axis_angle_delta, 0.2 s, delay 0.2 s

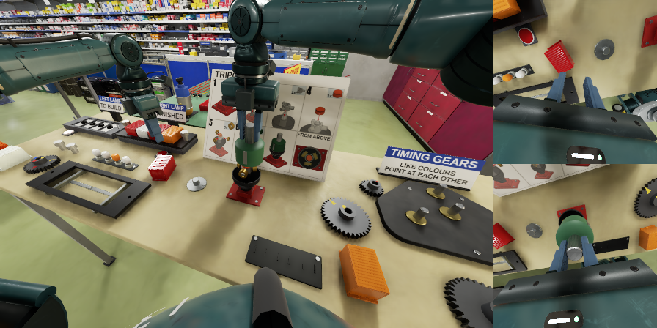R 470 39 222, 1 0 -100, -20 -98 0, 25. L 520 324 176, 0 -1 -100, -64 -77 1, 35. Base. Camera 115 10 420, 77 8 -63, 10 -99 0

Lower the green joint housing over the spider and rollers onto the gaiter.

right position: 0.2 1.0 0.1; rotation: 0.50 -0.78 -0.37 0.3; gripper: 1.7
left position: -0.1 -0.1 0.1
base: 0.0 0.0 0.0
